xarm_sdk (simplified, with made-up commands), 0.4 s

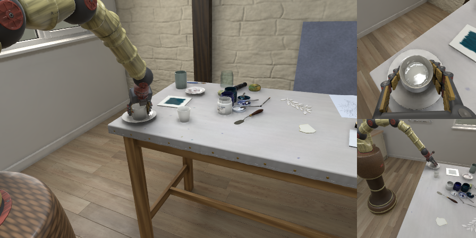R 867 221 40, 42 48 -77, 76 -65 1, 73. Camera -60 -502 537, 79 43 -43, 45 -89 -6
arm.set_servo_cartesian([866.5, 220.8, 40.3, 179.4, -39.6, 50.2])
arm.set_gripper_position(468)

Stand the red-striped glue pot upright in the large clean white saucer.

arm.set_servo_cartesian([866.4, 220.5, 39.9, 179.3, -39.6, 50.3])
arm.set_gripper_position(631)
